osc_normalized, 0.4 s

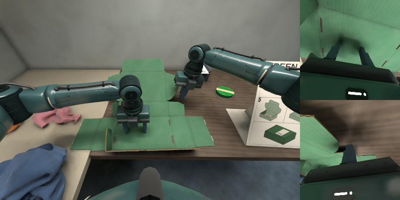R 563 -149 57, 0 15 -99, 3 -99 -15, 0. L 409 57 15, 1 0 -100, 3 -100 0, 59. Base. Head 0 42. Camera 111 0 443, 74 0 -67, 0 -100 0

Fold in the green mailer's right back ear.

[-0.025, 0.044, -0.160, 0.007, -0.001, 0.000, 1.00, 0.000, 0.000, 0.000, 0.000, 0.000, 0.000, -0.07, 0.000, 0.000, 0.000, 0.000, 0.000]
